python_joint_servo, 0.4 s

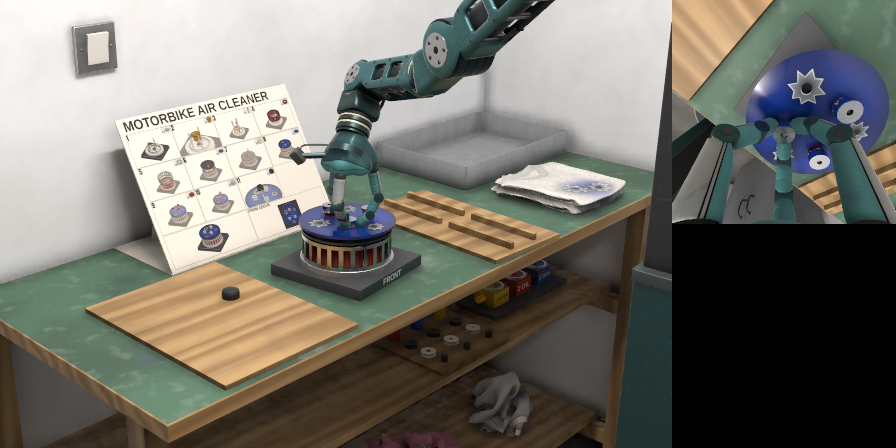R joints 16 43 32 34 -97 56, 543 -66 916, 0 0 -100, 28 -96 0, 18, tips 0 -17 152, 15 9 151, -15 9 151. Torso joints 841. Base. Camera -537 1197 1541, 62 -70 -36, -75 -66 0
arm.servo_j([0.272, 0.747, 0.561, 0.588, -1.701, 0.979])
arm.gripper.move(0.018)
arm.move_thumb(0.000, -0.017, 0.152)
arm.move_index(0.015, 0.009, 0.151)
arm.move_middle(-0.015, 0.009, 0.151)
torso.move(0.841)
base.move(0.000, 0.000, 0.000)

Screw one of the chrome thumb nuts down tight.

arm.servo_j([0.289, 0.627, 0.794, 0.672, -1.628, 1.266])
arm.gripper.move(0.003)
arm.move_thumb(0.000, 0.007, 0.138)
arm.move_index(-0.014, -0.008, 0.130)
arm.move_middle(0.013, -0.007, 0.130)
